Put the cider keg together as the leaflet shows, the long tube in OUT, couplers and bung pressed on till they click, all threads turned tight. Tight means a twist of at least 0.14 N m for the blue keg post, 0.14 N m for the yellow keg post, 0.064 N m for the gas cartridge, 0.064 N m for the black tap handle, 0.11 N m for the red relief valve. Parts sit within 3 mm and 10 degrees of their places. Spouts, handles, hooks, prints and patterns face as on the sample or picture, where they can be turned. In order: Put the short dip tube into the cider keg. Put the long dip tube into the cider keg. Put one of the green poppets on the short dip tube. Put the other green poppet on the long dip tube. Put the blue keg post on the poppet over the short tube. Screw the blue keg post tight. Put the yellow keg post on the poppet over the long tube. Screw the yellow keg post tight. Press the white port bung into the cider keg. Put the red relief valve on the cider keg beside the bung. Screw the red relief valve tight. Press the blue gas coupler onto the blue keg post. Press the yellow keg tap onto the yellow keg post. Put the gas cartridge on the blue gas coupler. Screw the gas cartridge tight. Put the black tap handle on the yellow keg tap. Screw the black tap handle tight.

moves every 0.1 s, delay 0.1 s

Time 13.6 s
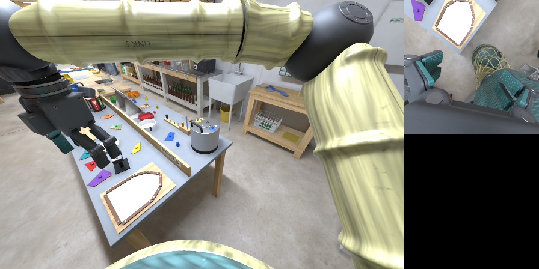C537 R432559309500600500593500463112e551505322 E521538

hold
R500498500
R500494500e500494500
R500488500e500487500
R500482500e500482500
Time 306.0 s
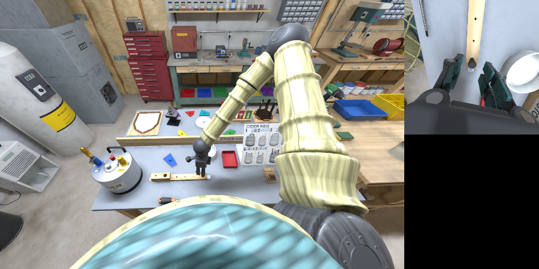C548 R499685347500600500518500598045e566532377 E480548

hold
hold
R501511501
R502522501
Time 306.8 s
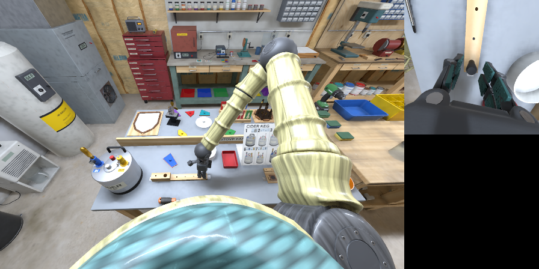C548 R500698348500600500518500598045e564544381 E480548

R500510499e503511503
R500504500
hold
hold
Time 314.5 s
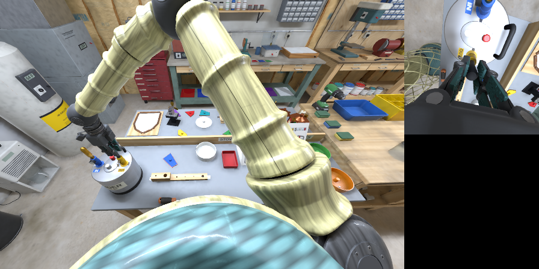C547 R390637347500600500513500599019e486506348 E480548

R500501499500551500500
R500501499500551500500e482484471
R500501499500551500500
R500501500500549500500e487491480
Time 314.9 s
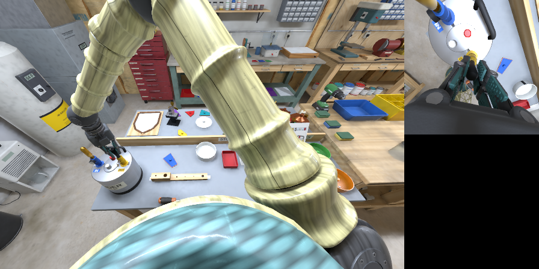C547 R390637347499600500585501552019e477497332 E480548

R500501499500546499500e495498493
R500501500500545500500e499500499
R501501500500544500500e497499496
R500501499500545500500e496499496
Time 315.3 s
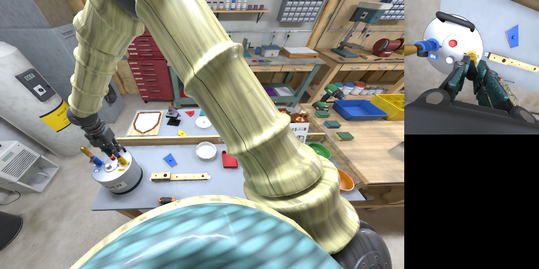C547 R390637347500600500600500493019e476496330 E480548

R500501499500545500500e498500498
R500501499499541500511e500501500
R500501499499526500500e501502503
R500501499500507500500e506505511
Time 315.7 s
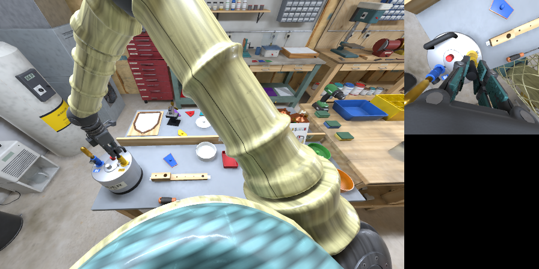C547 R390637347500600500574500433020e475495329 E480548

R499500500500481500500e514510524
R500499500500459500500
R500499501500450500500e519517531
R500500500500447500500
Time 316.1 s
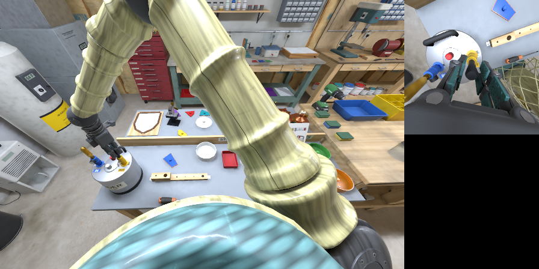C547 R390637347500600500587500451030e480499337 E480548

R500500500500446500500e518522530
R500500500500448500500e517521527
R500500500501451500500
R500500500501454500500
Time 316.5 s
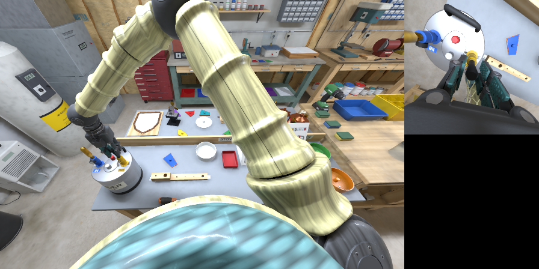C547 R390637347500600500596500529030e488508350 E480548

R500500499500453499500
R500500499500450499500
R500500500500448500500e511521518
R500500500500447500500e512523519
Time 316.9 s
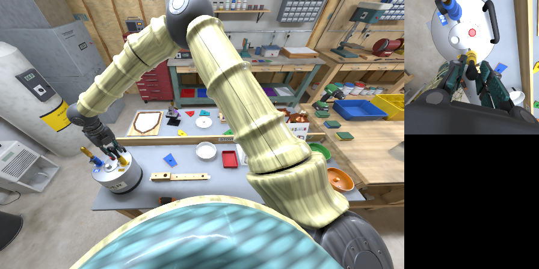C547 R390637347500600500551500586030e492515357 E480548

R500500500500447500500
R500500499501447500500e509520514
R500500499501448500500
R500501500500447500500e507521512
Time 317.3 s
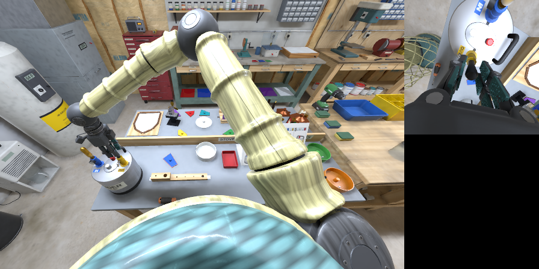C547 R390637347500600500472500596030e497525364 E480548

R500500500500447500500e507521512
R500500500501449500500e507518510
R500500500501449500500
R500500499500449499500e504516507
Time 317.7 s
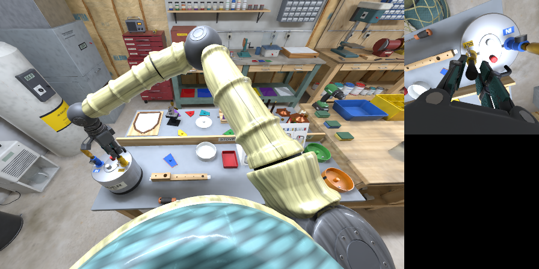C548 R390637347500600500407500538030e500535370 E480548

R500499499500450499500e504517507
R500501500500450500500
R500500500500449500500e503513505
R500500500501449500500e505514506
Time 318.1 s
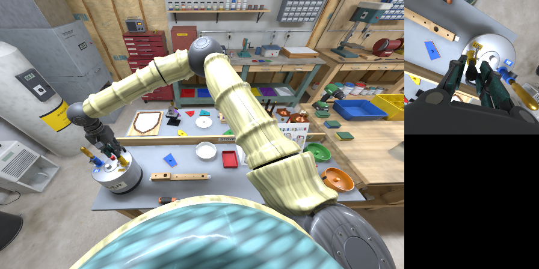C548 R390637347500600500404500471030e501540372 E480548

R500500499501450500500
R500500500500450500500e503512504
R500500500500453500486e502513504
R500500500500469500500
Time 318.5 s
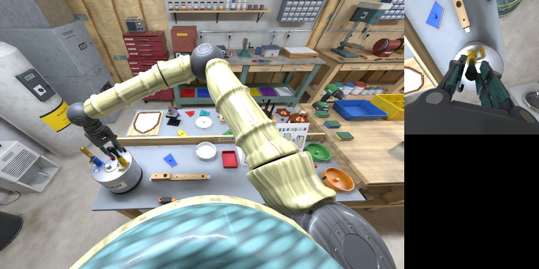C547 R390637347500600500460500408030e503547374 E480548

R500499500500487500500
R500500499500496500500
hold
hold
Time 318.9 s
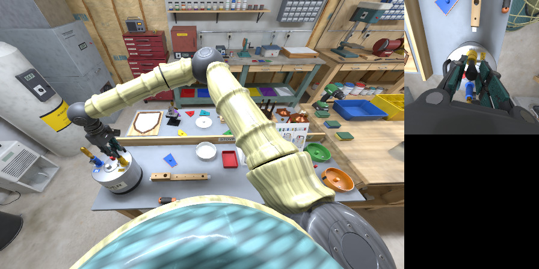C547 R390637347500600500479500402021e503547375 E480548

hold
R500500500500500500496
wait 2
R500500500500522500500e499498499
R500500500500543500500
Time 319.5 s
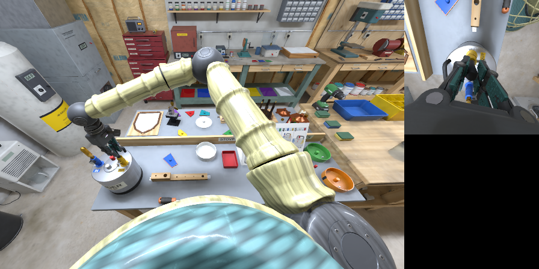C547 R390637347500600500467500406020e503547374 E480548

R500500500500550500500e497489496
R500500500500551500500
R500500500500551500500e497489496
R500500500500550500500
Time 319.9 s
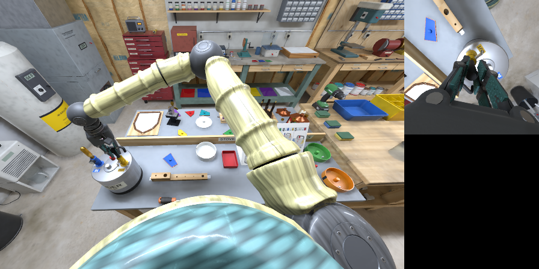C547 R390637347500600500415500447020e502542373 E480548

R500500500500551500500e496485494
R500500500500551500500e496487494
R500500500500551500500
R500500500500550501500e496485493
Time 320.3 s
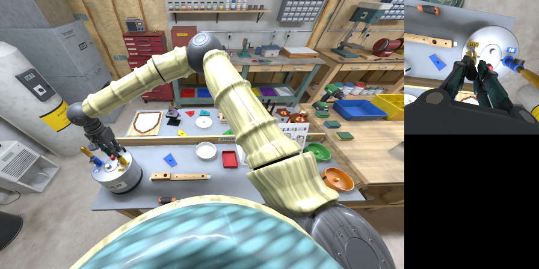C547 R390637347500600500405500532020e500534369 E480548

R500500500500551501500
R500500500499552500500e494483491
R500500500499553500500e494483491
R500500500500553500500e494481489
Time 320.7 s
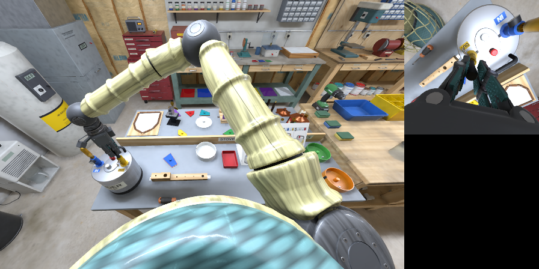C547 R390637347500600500447500585020e498529367 E480548

R500500500500553500500
R500500499500553500500e491480486
R500500499500553500500
R501500500500553500500e490479483
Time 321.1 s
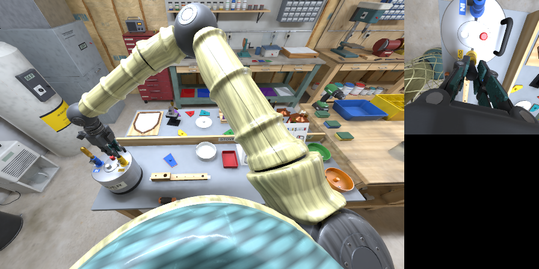C547 R390637347500600500526500597020e495521361 E480548

R500500499500553500500
R500500499500553500500e487478479
R500500499500553500500
R500500499500553500500e486479476
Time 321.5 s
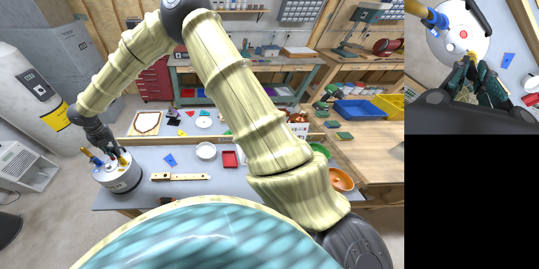C548 R390637347500600500593500538020e488509350 E480548

R500500499500553500500
R500500499500553500500e483480472
R500500499500553500500
R500500499500553500500e481483469
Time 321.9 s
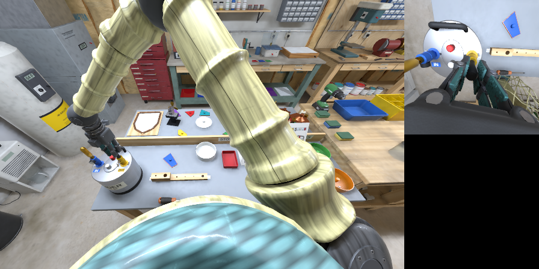C547 R390637347499600500595500468019e483502342 E480548

R500500499500542499511
R500500500500523499500
R500500499500497500500
R500500500500469500500e511509519
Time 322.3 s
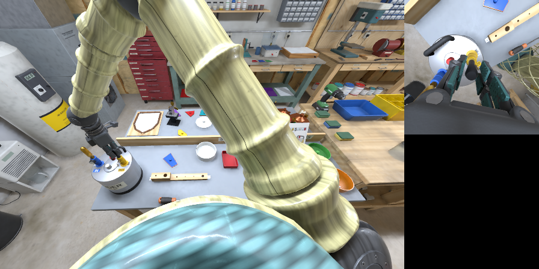C547 R390637347500600500571500430031e477497332 E480548

R501500501500452500500e518516531
R501500502501447500500
R500500500501446500500e518520530
R499500498500447499500
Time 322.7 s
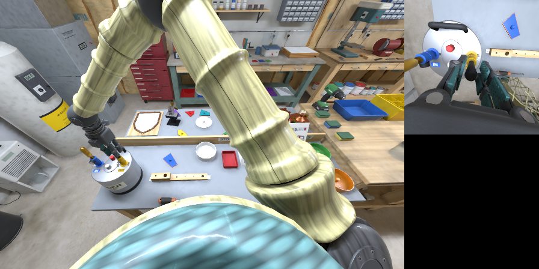C547 R390637347500600500600500500031e485504345 E480548

R500500500500447499500e516522527
R500500501500447500500
R500500500500447500500e514522522
R500500499500448500500e513523521
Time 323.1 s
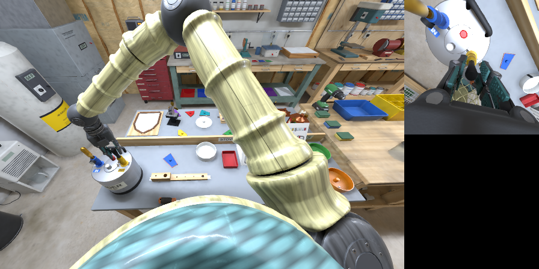C548 R390637347500600500575500566031e490512353 E480548

R500500499500447500500e512523519
R500500500501447500500e510522517
R500500500501447500500
R500500500500447500500e508520513
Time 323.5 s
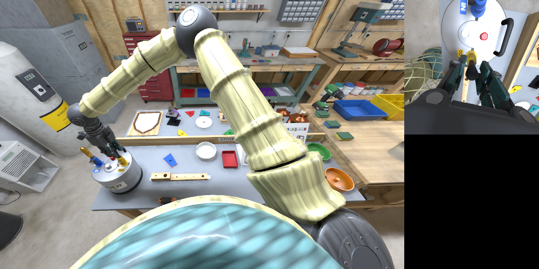C548 R390637347500600500504500600031e495522362 E480548

R500500499500447500500e508522513
R500500500501447500500e507519511
R500500500501448500500e506518510
R500501499500448499500
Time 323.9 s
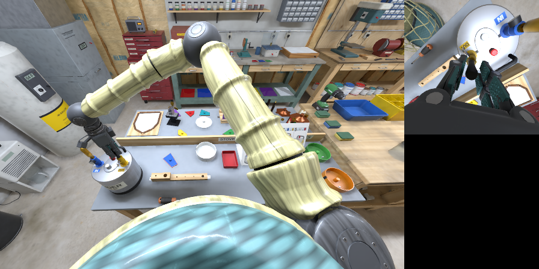C548 R390637347500600500430500572031e499530367 E480548

R499500499500449499500e504516507
R500500500501450500500
R500500500500450500500e505515507
R501500500500449500500e504517507
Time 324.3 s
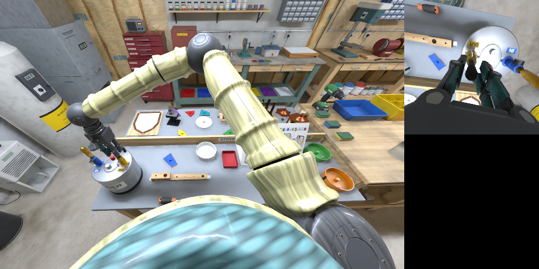C547 R390637347500600500400500492031e501539372 E480548

R500500500500449500500e504515506
R500500500501449500500e503514505
R499500499501450500500
R500501499500450500500e503512504
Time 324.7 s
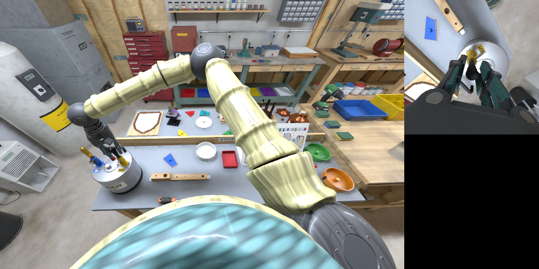C547 R390637347500600500428500431031e503544373 E480548

R500500500500452500486e503512504
R500500501500468500500
R500500500500485500500
hold
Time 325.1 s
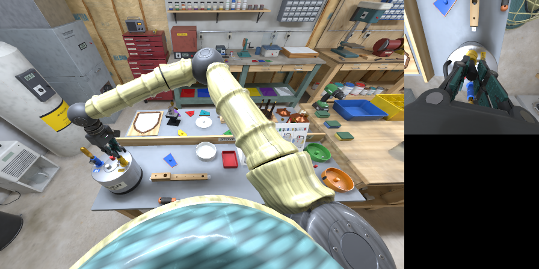C548 R390637347500600500477500403020e503548375 E480548

hold
R500500500500522500496e499498499
R500500500500543500500
R500500500500550500500e496489496
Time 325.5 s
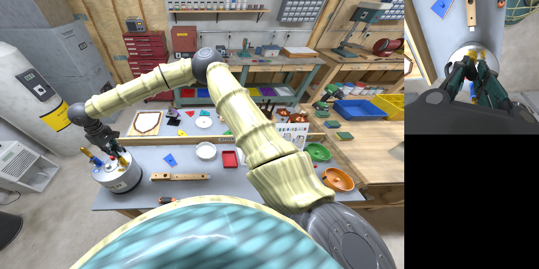C548 R390637347500600500458500409020e503547374 E480548

R500500500500551500500e498490497
R500500500500551500500
R500500500499550500500e497487495
R500500499500550500500e498489496
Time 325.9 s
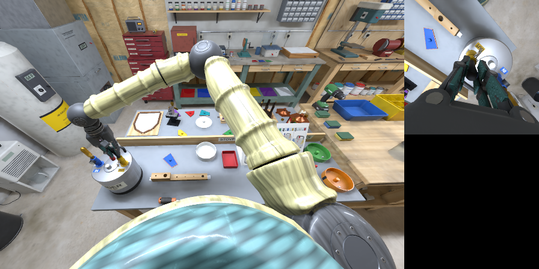C547 R390637347500600500406500465020e502542373 E480548

R500500500500550500500
R500500500500551501500e497485494
R500500500500551501500
R500500500500551500500e496484492
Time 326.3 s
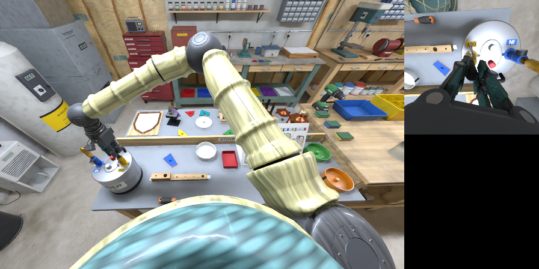C547 R390637347500600500413500549019e500534369 E480548

R500500500499552500500
R500500500500553500500e493482490
R500500499500553500500
R500500499500553500500e493481488
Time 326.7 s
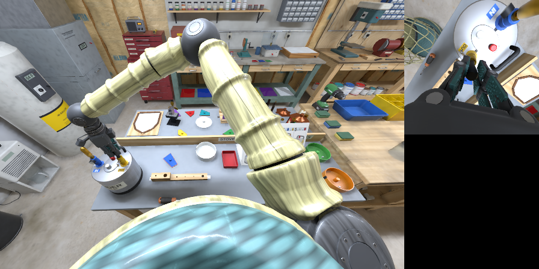C547 R390637347500600500466500594019e498529366 E480548

R500500500500553500500
R500500500500554500500e491480486
R500500500500554500500
R500500499500553500500e490478482
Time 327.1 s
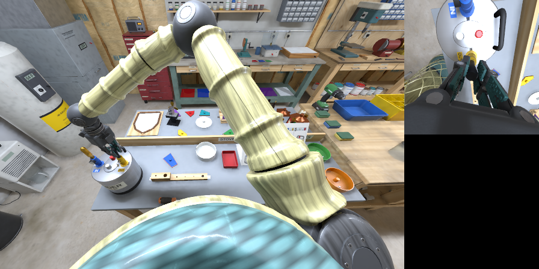C547 R390638347500600500545500589019e494520360 E480548

R500500499500553500500
R500500499500553501500e488478479
R500500500500553500500
R500500500500553500500e485479475
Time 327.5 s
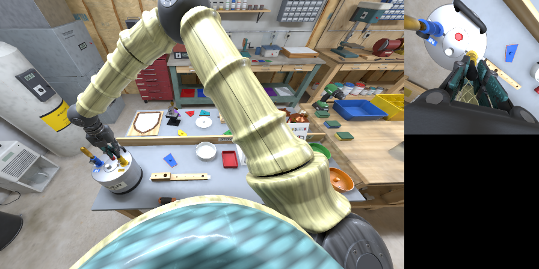C547 R390637347500600500596500528019e489510352 E480548

R500500499500553500500
R500500499500553500500e483480471
R500500499500553500500
R500500500500542500511
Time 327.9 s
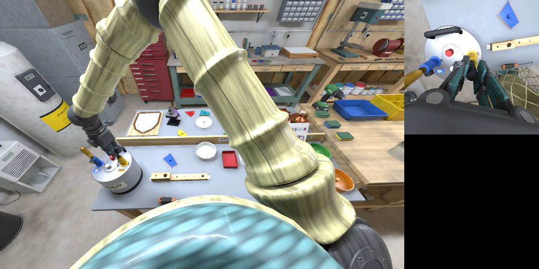C547 R390637347500600500586500449019e482501340 E480548

R500500500500523500500e492493487
R500499500501497500500
R501499501501469500500e511510519
R500500500500451499500
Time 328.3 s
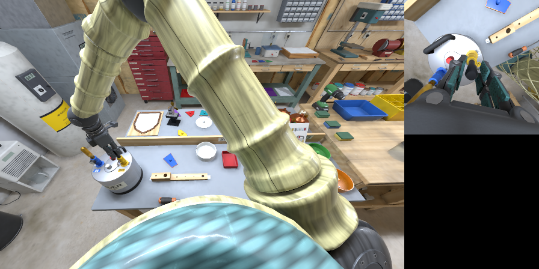C547 R390637347500600500581500442031e480499337 E480548

R500500501500447499500e518520531
R500500500500447500500
R500500499500447500500e517521527
R500500499500447500500
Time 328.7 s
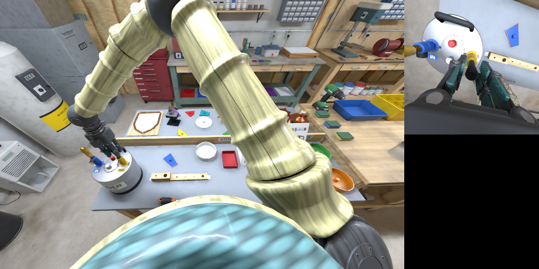C547 R390638347500600500600500510031e486506346 E480548

R500500500500447500500e514523524
R500500501501447500500e514523522
R500500501501447500500
R500500499500447499500e510522517
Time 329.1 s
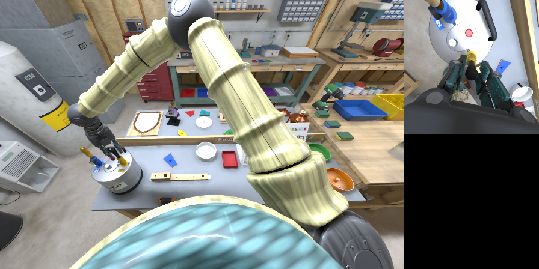C548 R390637347500600500552500585031e493517359 E480548

R500500499500447499500e510523517
R500501500500447500500
R500500500500447500500e509519513
R500500499501447500500e508521513
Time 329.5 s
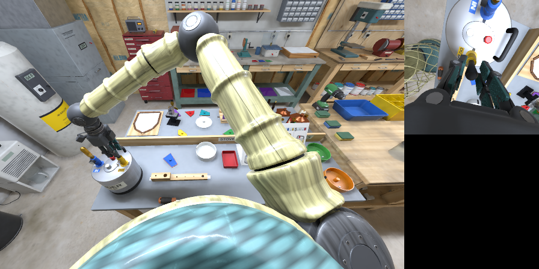C548 R390637347500600500484500599031e496525364 E480548

R500500499501447500500
R500500500500448500500e506517509
R500500500500449500500e505519509
R500500500500449500500
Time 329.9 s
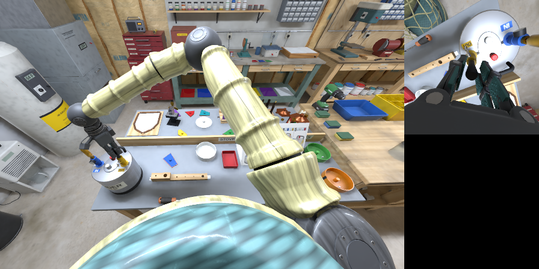C547 R390637347500600500413500549031e500535370 E480548

R500500500501449500500e505515507
R500500499501450500500
R500500499500449500500e504515506
R500500500500449499500e503514505
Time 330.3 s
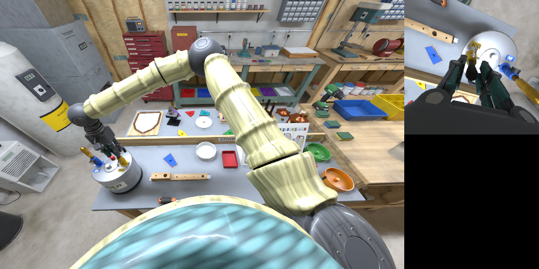C547 R390637347500600500404500473031e502541373 E480548

R500501500501449499500e501514504
R500500500501449500500
R500500499500450500500e503512504
R500499500500453500486
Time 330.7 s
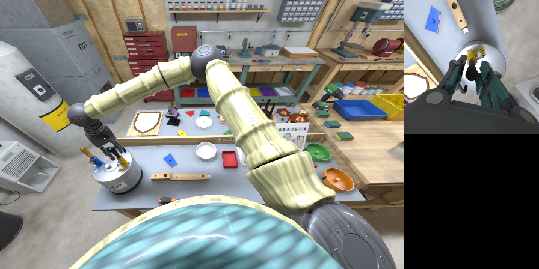C547 R390637347500600500442500418031e503545374 E480548

R500500501500468500500e501507502
R500500500500485500500
R500501500500495500500
hold
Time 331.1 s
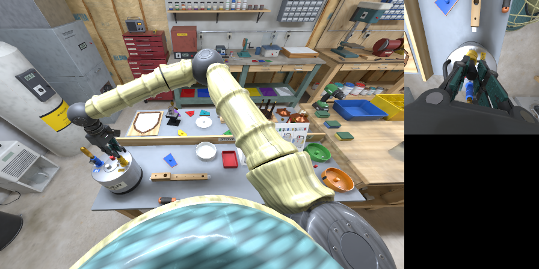C547 R390637347500600500479500402020e504549375 E480548

R500501500500500500496
hold
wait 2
R500501500500522500500e499497499
R500501500500544500500e498494498
